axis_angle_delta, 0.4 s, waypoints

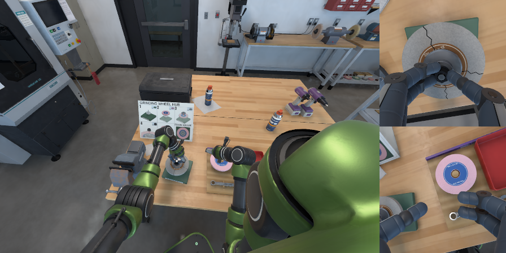R 390 -381 1148, 36 -28 -89, -73 -68 -8, 40, tips 0 -29 129, 12 28 131, -12 28 131. L 527 -188 1041, 4 3 -100, -83 -55 -5, 11, tips 0 14 143, 12 -12 145, -12 -15 145. Base. Camera 103 -42 1835, 59 -33 -74, -49 -87 0

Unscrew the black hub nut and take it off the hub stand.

right position: 0.0 0.0 0.0; gripper: 4.0; thumb: 0.0 0.0 0.0; index: 0.0 0.0 -0.1; middle: 0.0 0.0 -0.1
left position: 0.0 0.0 0.0; rotation: -0.01 0.00 1.00 58.8; gripper: 0.0; thumb: 0.0 -1.2 -0.5; index: 0.0 0.9 -0.3; middle: 0.0 1.1 -0.4
base: 0.0 0.0 0.0
